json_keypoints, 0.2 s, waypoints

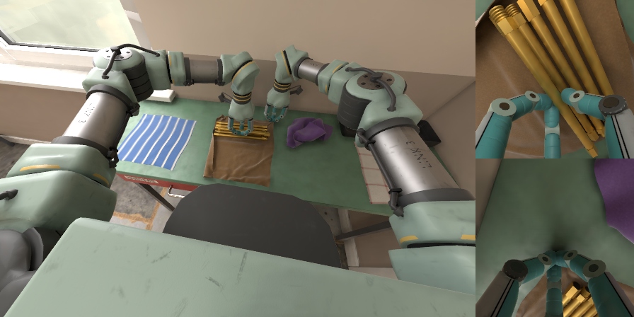R 653 -49 759, 3 1 -100, -100 -2 -3, 0, tips 0 -5 148, 5 4 147, -9 4 148. L 536 76 777, 0 0 -100, 100 3 0, 9, tips 0 17 146, 7 -8 143, -6 -8 143. Base. Head 10 56. Camera 97 13 1243, 55 10 -83, 17 -99 0
{"right": {"points": [649.4, -50.5, 879.2, 663.2, -49.0, 759.6, 643.3, -49.4, 758.9], "thumb": [0.0, -4.5, 147.6], "index": [4.7, 4.2, 147.5], "middle": [-8.6, 4.0, 147.7]}, "left": {"points": [535.7, 75.9, 896.6, 550.3, 76.2, 776.6, 521.2, 75.3, 776.5], "thumb": [0.0, 17.3, 146.0], "index": [6.8, -7.7, 142.5], "middle": [-6.4, -7.6, 142.7]}, "base": [0.0, 0.0, 0.000], "head": [0.173, 0.976]}

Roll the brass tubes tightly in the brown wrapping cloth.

{"right": {"points": [648.7, -50.9, 878.3, 687.0, -49.1, 759.4, 618.0, -50.3, 757.2], "thumb": [0.0, 27.9, 122.9], "index": [-30.5, -17.7, 110.8], "middle": [29.6, -17.7, 110.9]}, "left": {"points": [535.4, 75.8, 889.7, 545.3, 76.0, 769.7, 525.3, 75.4, 769.7], "thumb": [0.0, 3.6, 139.8], "index": [0.1, -0.5, 137.4], "middle": [0.0, -0.5, 138.1]}, "base": [0.6, 0.0, 0.000]}
